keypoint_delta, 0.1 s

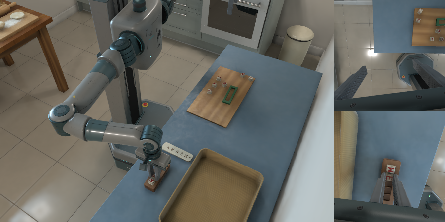R -64 1046 593, 0 100 0, -88 0 48, 19. L 352 778 1485, 0 100 0, -37 0 -93, 128. Base. Camera 1890, -1 74 67, 100 1 0

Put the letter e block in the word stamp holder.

R500500500510501494488501506 L500500500 B500500500
